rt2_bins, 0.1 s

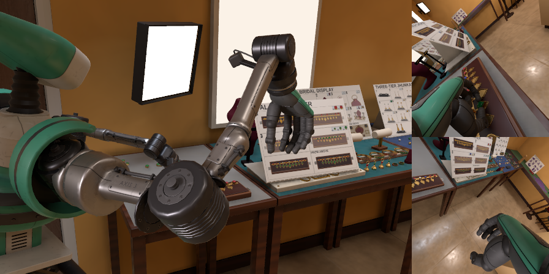R 419 -442 338, -19 0 -98, 98 0 -19, 36, tips 15 21 124, 21 72 125, 4 72 125, -12 73 122, -27 75 109. L 539 -32 25, 6 -2 -100, -93 36 -7, 5, tips 18 -32 106, 19 -60 108, 6 -45 63, -10 -42 56, -22 -42 51. Base. Camera -219 -862 600, 67 67 -31, 71 -70 2

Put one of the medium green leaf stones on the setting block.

0 128 128 128 128 128 128 159 128 128 128 128 128 128 128 128 128 128 128 128 128 128 128 128 129 128 128 128 130 244 127 129 129 128 126 130 128 128 128 128 128 128 128 128 128 128 128 128
